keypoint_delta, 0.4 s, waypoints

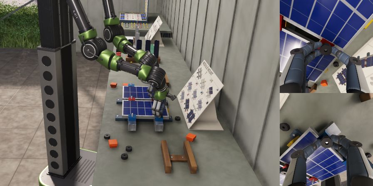R 136 743 1410, -2 100 -1, -54 -1 -84, 20, tips 0 -19 145, 12 18 146, -12 18 146. L 128 744 1623, -1 100 0, 89 1 46, 21, tips 0 19 145, 12 -19 146, -12 -18 145. Base. Camera 845, 2 41 91, 100 -5 0

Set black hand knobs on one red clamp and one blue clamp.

R498499499509499468502501534t500521491i500483493m500484494 L498500500490499468516500529t500479491i500518493m500516494 B500500500
